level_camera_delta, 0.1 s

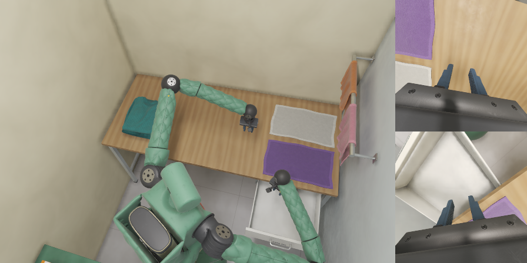R 323 1748 650, 1 100 -1, -69 1 72, 35. L 179 1668 1054, 1 100 -1, -96 1 28, 38. Base. Camera 2698, -8 84 54, 100 10 0

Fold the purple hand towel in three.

R489505543500488499500 L535526504500500498499 B500500500
